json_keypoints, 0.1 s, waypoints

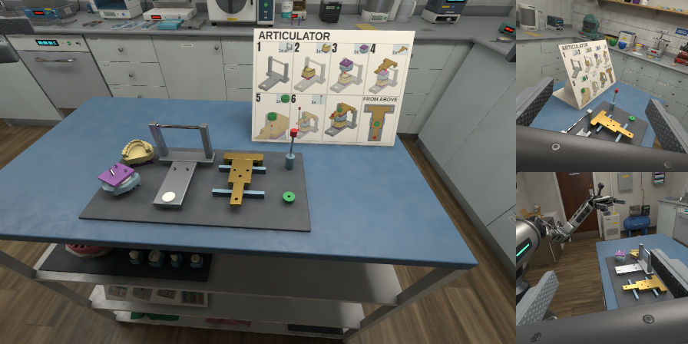R 318 -222 341, 6 100 -7, 99 -6 12, 110. L 425 370 332, 52 -85 -7, -85 -52 -4, 110. Base. Camera 121 8 417, 70 7 -71, 10 -100 0
{"right": {"points": [310.4, -341.9, 349.4, 253.7, -218.9, 333.2, 382.6, -226.1, 348.9]}, "left": {"points": [362.4, 471.5, 340.3, 369.7, 335.6, 329.5, 480.5, 403.4, 334.4]}, "base": [0.0, 0.0, 0.000]}

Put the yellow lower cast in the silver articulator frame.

{"right": {"points": [310.7, -341.8, 349.7, 254.0, -218.7, 333.5, 382.8, -225.9, 349.3]}, "left": {"points": [365.2, 473.1, 338.9, 380.6, 344.1, 326.3, 469.8, 395.4, 330.1]}, "base": [0.1, 0.0, 0.000]}
